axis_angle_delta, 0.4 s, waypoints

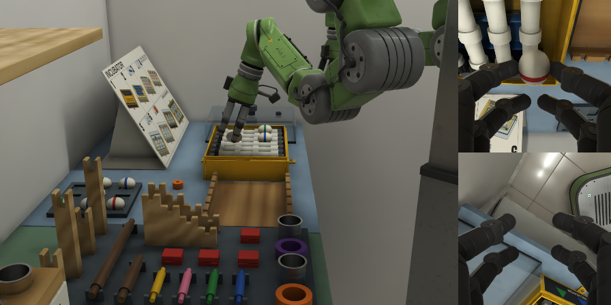R 450 -332 988, 0 0 -100, -97 24 0, 34, tips 18 -25 147, 18 25 147, -18 25 147, -18 -25 146. L 446 126 956, 26 22 -94, -66 75 0, 26, tips 19 20 147, 18 -22 146, -18 -11 144, -18 11 144. Base. Camera -457 1001 1363, 67 -65 -34, -70 -71 -2

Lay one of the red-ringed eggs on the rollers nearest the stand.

right position: 0.0 0.0 0.0; gripper: 3.4; thumb: 0.0 0.0 0.0; index: 0.0 0.0 0.0; middle: 0.0 0.1 0.0; ring: 0.0 0.0 0.0
left position: -4.0 -6.7 -1.4; rotation: -0.64 0.77 -0.07 0.6; gripper: 1.1; thumb: 0.0 -0.5 -0.1; index: 0.0 0.7 -0.2; middle: 0.0 -0.3 0.1; ring: 0.0 0.3 0.1
base: 0.0 0.0 0.0
